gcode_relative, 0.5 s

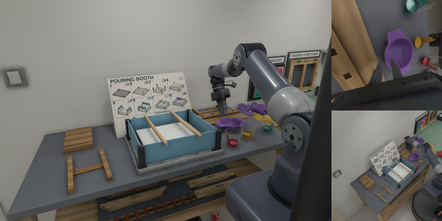R 611 -122 65, -41 -1 -91, -91 -3 41, 26. Base. Camera -238 467 443, 90 -28 -34, -31 -95 -4

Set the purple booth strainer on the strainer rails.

G91 G1 X-9.8 Y0.5 Z-20.2
